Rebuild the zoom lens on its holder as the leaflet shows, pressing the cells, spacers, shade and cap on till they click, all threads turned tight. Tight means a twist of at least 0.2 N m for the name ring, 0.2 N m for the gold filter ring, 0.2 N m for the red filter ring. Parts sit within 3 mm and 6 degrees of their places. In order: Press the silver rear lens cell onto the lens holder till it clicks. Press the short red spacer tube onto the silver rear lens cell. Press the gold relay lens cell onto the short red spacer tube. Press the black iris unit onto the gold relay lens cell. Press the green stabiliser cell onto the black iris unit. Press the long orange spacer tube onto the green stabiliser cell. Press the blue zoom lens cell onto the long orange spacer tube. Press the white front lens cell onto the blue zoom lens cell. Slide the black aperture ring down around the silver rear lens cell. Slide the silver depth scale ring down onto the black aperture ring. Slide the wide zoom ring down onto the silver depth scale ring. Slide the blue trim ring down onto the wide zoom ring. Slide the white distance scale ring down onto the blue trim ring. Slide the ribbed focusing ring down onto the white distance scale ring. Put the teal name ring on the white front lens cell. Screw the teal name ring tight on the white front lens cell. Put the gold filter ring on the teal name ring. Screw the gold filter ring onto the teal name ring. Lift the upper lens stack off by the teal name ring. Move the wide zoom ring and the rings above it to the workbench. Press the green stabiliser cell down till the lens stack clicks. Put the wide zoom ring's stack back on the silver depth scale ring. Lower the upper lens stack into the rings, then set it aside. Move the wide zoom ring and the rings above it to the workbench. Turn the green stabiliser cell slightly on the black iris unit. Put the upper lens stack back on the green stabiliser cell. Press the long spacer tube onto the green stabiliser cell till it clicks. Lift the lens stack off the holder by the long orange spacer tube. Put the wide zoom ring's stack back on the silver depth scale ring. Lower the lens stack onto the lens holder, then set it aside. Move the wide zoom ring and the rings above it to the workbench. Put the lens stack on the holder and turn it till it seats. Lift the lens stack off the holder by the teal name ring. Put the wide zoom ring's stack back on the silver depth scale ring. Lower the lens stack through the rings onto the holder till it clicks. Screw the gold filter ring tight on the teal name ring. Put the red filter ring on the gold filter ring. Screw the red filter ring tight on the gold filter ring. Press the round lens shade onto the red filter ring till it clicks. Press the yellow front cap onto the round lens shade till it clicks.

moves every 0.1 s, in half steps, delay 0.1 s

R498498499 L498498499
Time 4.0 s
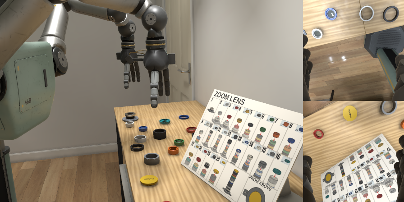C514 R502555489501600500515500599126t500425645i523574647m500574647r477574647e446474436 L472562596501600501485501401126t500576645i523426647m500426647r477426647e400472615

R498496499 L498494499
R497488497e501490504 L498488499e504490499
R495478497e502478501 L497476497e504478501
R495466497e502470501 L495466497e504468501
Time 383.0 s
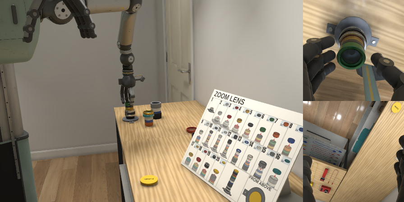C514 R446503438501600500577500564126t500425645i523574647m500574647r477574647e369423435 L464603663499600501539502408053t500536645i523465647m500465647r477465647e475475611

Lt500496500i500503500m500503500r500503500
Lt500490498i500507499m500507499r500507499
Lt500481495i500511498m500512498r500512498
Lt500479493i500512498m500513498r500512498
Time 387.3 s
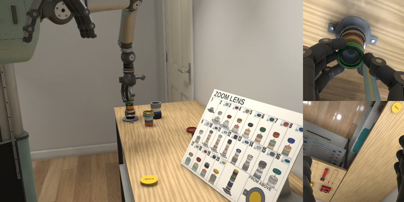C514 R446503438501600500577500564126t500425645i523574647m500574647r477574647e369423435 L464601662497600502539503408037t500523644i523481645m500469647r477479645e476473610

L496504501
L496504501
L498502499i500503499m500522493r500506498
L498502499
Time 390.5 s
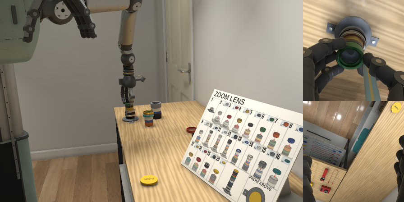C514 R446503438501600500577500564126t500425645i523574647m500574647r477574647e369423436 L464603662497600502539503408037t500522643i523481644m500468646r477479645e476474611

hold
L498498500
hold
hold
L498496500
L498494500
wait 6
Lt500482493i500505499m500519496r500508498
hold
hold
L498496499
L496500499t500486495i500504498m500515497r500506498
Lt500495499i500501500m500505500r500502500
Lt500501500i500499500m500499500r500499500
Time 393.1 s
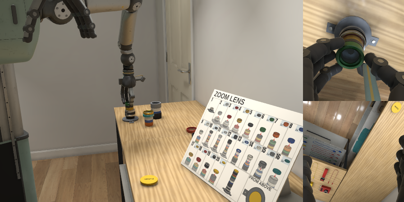C514 R446503438501600500577500564126t500425645i523574647m500574647r477574647e369423435 L464603662497600502539503408045t500527644i523477645m500464647r477475646e476474611

Lt500503500i500495501r500497500
Lt500507501i500492502m500498500r500494501
Lt500508501i500491502m500497500r500493501
Lt500507501i500493501
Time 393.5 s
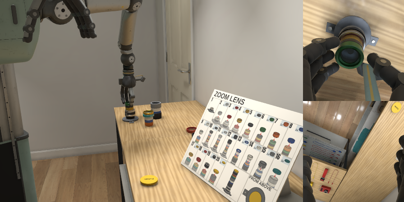C514 R446503438501600500577500564126t500425645i523574647m500574647r477574647e369423435 L464603662497600502539503408050t500530644i523471646m500463647r477470646e476474611

Lm500499499
Lm500501500r500498500
L496494501t500502500i500498500r500498500
L496472501500500498500t500505500i500495500m500497500r500495500
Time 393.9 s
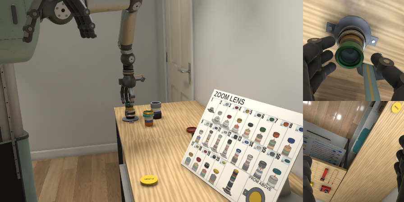C514 R446503438501600500577500564126t500425645i523574647m500574647r477574647e369423435 L464603662497600502539503408058t500537645i523465647m500461647r477465647e476474611

L502450501497500497500t500509500i500492500m500493500r500492500
L530446503m500494500
L557458507498500499500i500495500m500497500r500495500
L578478510
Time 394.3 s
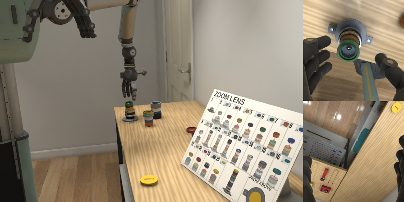C514 R446502438501600500577500564126t500425645i523574647m500574647r477574647e369423435 L467594662499600501539501408069t500543645i523459647m500456647r477458647e476468609

L590494514
L593500513
L589502512
L578514510
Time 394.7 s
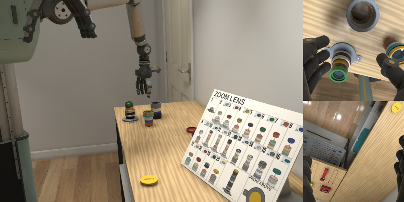C514 R446503438500600500577500564126t500425645i523574647m500574647r477574647e369423435 L486592665499600500539500408072t500545645i523456647m500456647r477456647e477468609

L557528507
L531538503
L509540502
L498526500
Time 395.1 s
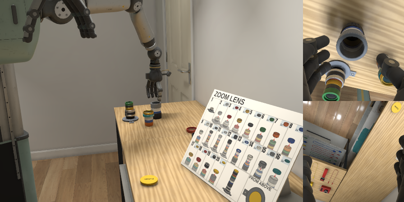C514 R446503438501600500577500564126t500425645i523574647m500574647r477574647e369423435 L500599666499600500539500408072t500545645i523456647m500456647r477456647e476476611

hold
hold
hold
hold
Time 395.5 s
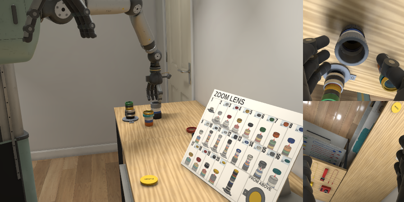C514 R446502438501600500577500564126t500425645i523574647m500574647r477574647e369423435 L500601666499600500539500408072t500545645i523456647m500456647r477456647e476478611

L496518501m500501500
L496538501
L496552499
L498556500
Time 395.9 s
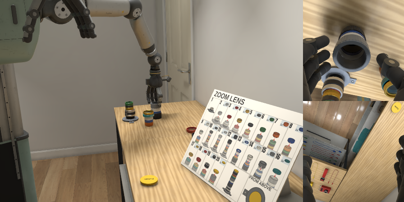C514 R446503438501600500577500564126t500425645i523574647m500574647r477574647e369423435 L500607666499600500539500408071t500545645i523456647m500456647r477456647e475482612

L498554499
L498548499t500498500i500502500m500501500r500502500
L498534499i500501500r500501500
L496524499t500492500i500504500m500504500r500504500
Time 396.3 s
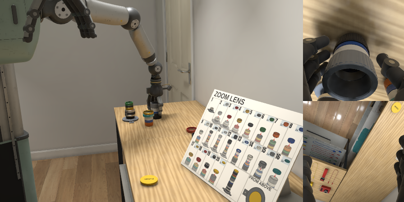C514 R446503438501600500577500564126t500425645i523574647m500574647r477574647e369423435 L500619666499600500539500408071t500545645i523457647m500457647r477457647e472494614

Lt500498500i500502500m500503500r500502500
Lt500494500i500503500m500503500r500503500
Lt500499500i500501500m500501500r500501500
Lt500496500i500504500m500504500r500504500
Lt500493500i500507500m500507500r500507500
